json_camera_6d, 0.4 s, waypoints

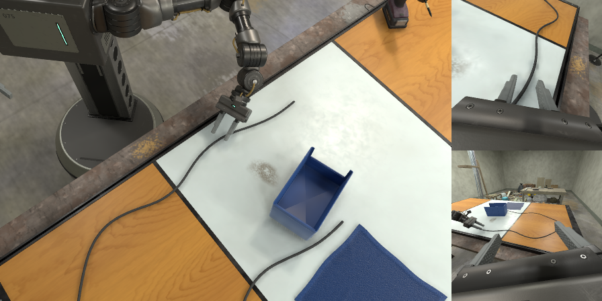R -620 -114 1084, 81 58 -6, -51 65 -57, 110. L -18 -57 1411, -47 86 20, -84 -51 21, 40. Camera 1312, 4 -44 -90
{"right": {"position": [-0.620, -0.114, 1.084], "rotation": [0.290, -0.490, -0.822, -0.505, 0.651, -0.567], "gripper": 0.110}, "left": {"position": [-0.018, -0.057, 1.411], "rotation": [-0.279, 0.065, -0.958, -0.837, -0.505, 0.209], "gripper": 0.040}}

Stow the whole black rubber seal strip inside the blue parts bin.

{"right": {"position": [-0.620, -0.114, 1.084], "rotation": [0.290, -0.490, -0.822, -0.505, 0.651, -0.567], "gripper": 0.110}, "left": {"position": [-0.015, -0.056, 1.420], "rotation": [-0.282, 0.064, -0.957, -0.835, -0.509, 0.212], "gripper": 0.040}}
